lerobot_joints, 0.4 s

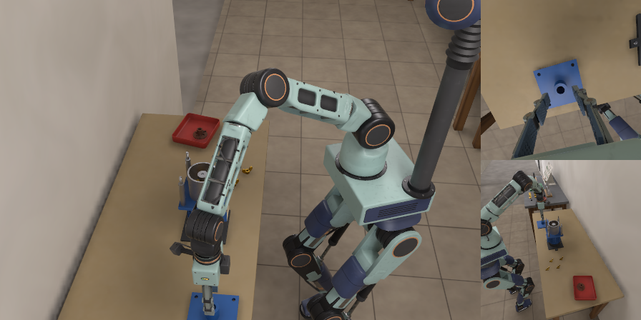R joints 0 56 42 85 -42 56 74, 540 248 94, -1 -1 -100, -35 -94 1, 56. Torso joints 357. Base. Camera 649 969 1212, -19 -72 -66, -97 25 0
{"j1.pos": 0.3, "j2.pos": 56.1, "j3.pos": 41.7, "j4.pos": 84.9, "j5.pos": -42.0, "j6.pos": 56.3, "j7.pos": 73.8, "grip.pos": 41, "t1.pos": 357.2, "forward.pos": 0.0, "left.pos": 0.0, "turn_left.pos": 0.0}

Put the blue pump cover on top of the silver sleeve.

{"j1.pos": 0.0, "j2.pos": 57.1, "j3.pos": 40.9, "j4.pos": 85.4, "j5.pos": -42.8, "j6.pos": 54.4, "j7.pos": 74.2, "grip.pos": 41, "t1.pos": 357.9, "forward.pos": 0.0, "left.pos": 0.2, "turn_left.pos": 0.0}
